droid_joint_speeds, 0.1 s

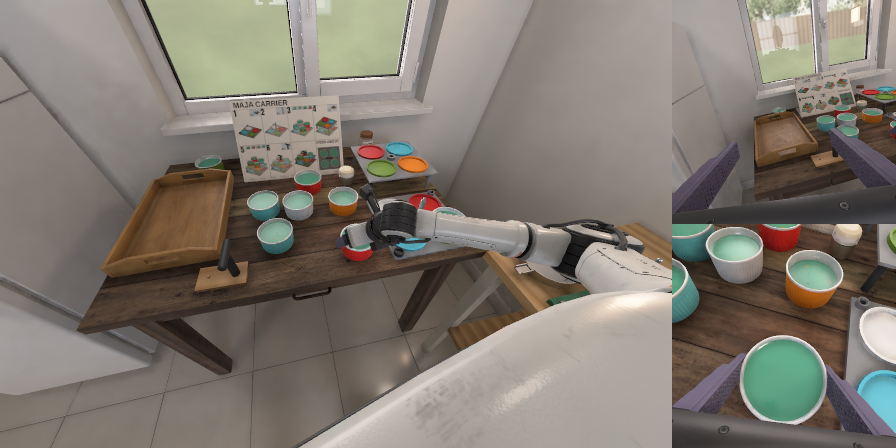R joints 37 56 -56 118 -150 72 61, 513 -267 43, 57 -3 -82, -6 -100 0, 103. L joints -17 22 83 143 -75 88 -21, 313 377 339, 91 -36 -23, -37 -93 -1, 128. Torso joints 335. Base. Camera 144 -34 546, 64 -29 -72, -41 -91 0

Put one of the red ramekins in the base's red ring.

[0.07, 0.03, 0.05, 0.08, 0.10, 0.11, -0.03, 0.29, 0.00, 0.00, -0.01, 0.01, -0.01, 0.00, 0.00, 0.00, 0.001, 0.000, 0.000, 0.00]
